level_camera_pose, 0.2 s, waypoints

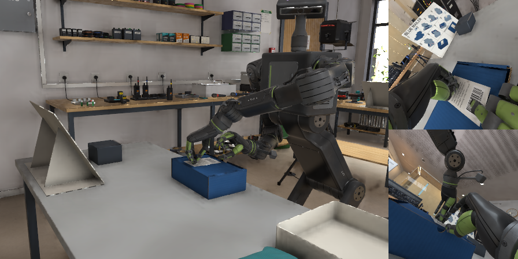R 96 314 1166, -80 36 -48, -31 -93 -19, 19, tips 13 21 125, 15 68 125, 6 43 74, -10 40 66, -21 39 60. L 11 335 1124, -10 99 3, 98 10 -14, 0, tips 14 -47 121, 23 -49 124, 3 -47 123, -12 -51 121, -28 -53 109. Base. Camera 1202, 0 20 98, 100 -1 0
R524578542420536452469407481019t500500500i500500500m500500500r500500500l500500500 L503584531490599503598510486000t500500500i500500500m500500500r500500500l500500500 B500500500

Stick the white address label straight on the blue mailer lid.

R527578544421539453467408480020t500498501l499500499 L504587531492600502599508486000t503484493i498508496m501502500
